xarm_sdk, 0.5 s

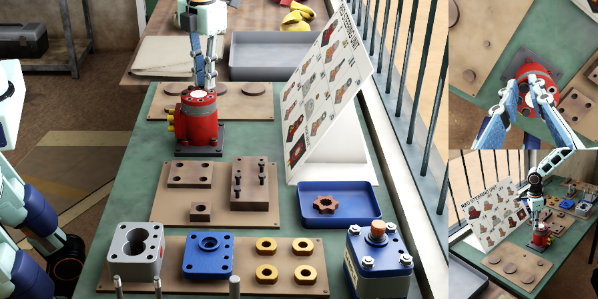R 506 82 969, 0 0 -100, 56 -83 0, 19. Base. Camera 314 -1095 1527, 16 83 -53, 98 -21 -2
arm.set_servo_cartesian([505.6, 81.5, 968.6, -179.9, 0.1, 34.3])
arm.set_gripper_position(118)
base.move(0.0, 0.0, 0.0)

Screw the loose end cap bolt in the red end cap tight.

arm.set_servo_cartesian([505.5, 80.2, 968.5, -179.8, 0.2, 27.2])
arm.set_gripper_position(50)
base.move(-0.1, 0.1, 0.0)
